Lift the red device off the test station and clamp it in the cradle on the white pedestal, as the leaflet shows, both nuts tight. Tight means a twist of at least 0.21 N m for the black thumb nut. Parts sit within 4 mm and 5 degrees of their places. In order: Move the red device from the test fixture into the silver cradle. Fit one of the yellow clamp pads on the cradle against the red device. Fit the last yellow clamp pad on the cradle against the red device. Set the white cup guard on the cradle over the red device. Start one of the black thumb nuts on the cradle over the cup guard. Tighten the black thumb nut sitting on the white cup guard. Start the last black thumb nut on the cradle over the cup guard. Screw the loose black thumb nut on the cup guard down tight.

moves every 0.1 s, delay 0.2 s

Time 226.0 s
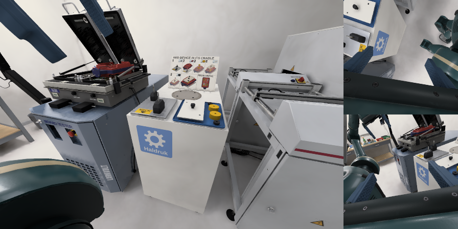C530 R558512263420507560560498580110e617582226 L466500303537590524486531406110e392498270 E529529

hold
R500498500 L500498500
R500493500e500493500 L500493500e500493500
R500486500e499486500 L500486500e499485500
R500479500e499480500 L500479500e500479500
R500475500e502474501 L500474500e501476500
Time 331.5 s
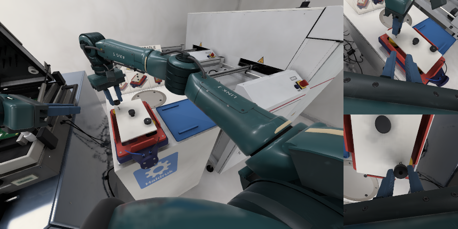C541 R438572353500600500438500422028e506530322 L429553316534555576591500460020e369536212 E473540

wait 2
R500503500
R500507499
R500507499
R500504499
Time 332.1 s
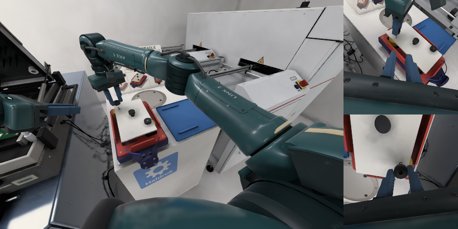C541 R438573353500600500438500422028e506530323 L429553316534555576591500460020e369536212 E473540

R500502500
hold
hold
hold
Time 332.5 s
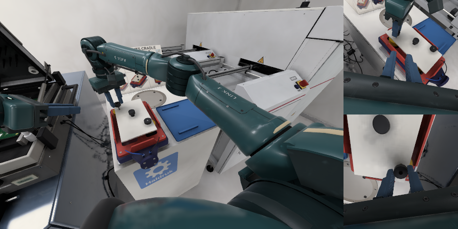C541 R438574353500600500438500422028e506531323 L429553316534555576591500460020e369536212 E473540

R500501499
R500502499
R500504499
R500506499
R500507500
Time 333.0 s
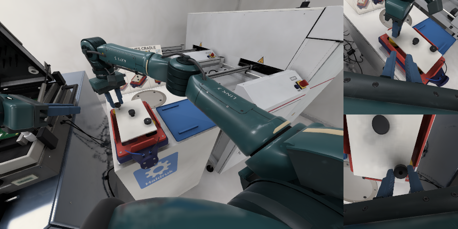C541 R438575353500600500438500422028e507532323 L429553316534555576591500460020e369536212 E473540

R500506500
hold
hold
R500501500500523500500
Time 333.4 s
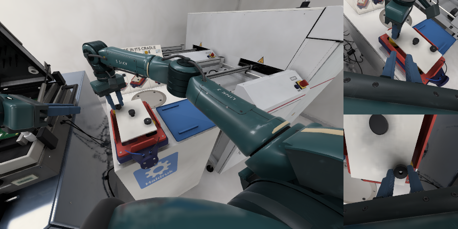C541 R438577353500600500438500422028e507533324 L429553316534555576591500460020e369536212 E473540

R500501500500545500500
R500501500500556500500
R500501500500557500500
R500501500500557500500
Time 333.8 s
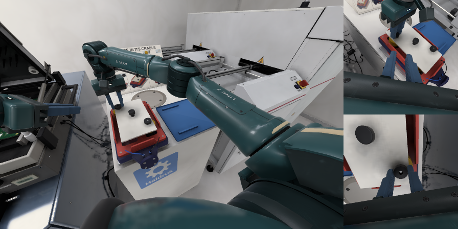C541 R438577353500600500407500462028e507533324 L429553317534555576591500460020e369536212 E473540

R500501500500557500500
R501501500501557500500
R501501500501557499500
R501501500500557499500
